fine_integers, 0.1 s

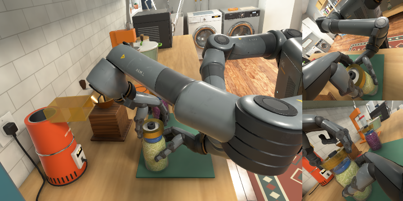R 534 207 80, 84 43 -34, 46 -89 0, 76, tips 16 1 125, 28 95 127, 6 92 125, -17 91 121. L 536 209 165, 0 1 -100, 56 83 1, 72, tips 17 0 123, 27 -88 125, 6 -90 124, -14 -43 57. Camera 348 691 542, 31 -82 -48, -95 -28 -12
53375,20697,7983,-23066,-5573,-16204,7603,1646,110,12542,2797,9543,12666,560,9183,12484,-1657,9131,12084,53561,20941,16522,-9134,-30047,-133,7235,1685,9,12341,2731,-8788,12467,560,-8963,12443,-1357,-4306,5664

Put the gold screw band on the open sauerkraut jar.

53365,20735,8001,-23078,-5586,-16180,6100,1916,2716,12641,2712,8189,12829,560,8122,12398,-1663,9091,12086,53515,20889,16519,-5422,-30997,-182,7950,1736,409,12341,2781,-9389,12466,560,-9459,12444,-1353,-4210,5865
